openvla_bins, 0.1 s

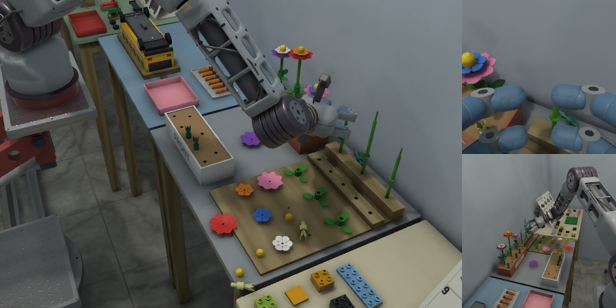R 227 -88 1007, 56 -13 82, 78 41 -47, 18, tips 18 -17 131, 18 17 131, -18 17 130, -18 -17 130. Base. Camera 734, 0 -77 -64

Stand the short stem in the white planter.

132 129 127 128 131 132 37 128 128 128 128 128 128 128 128 128 128 128 128 128 128 128
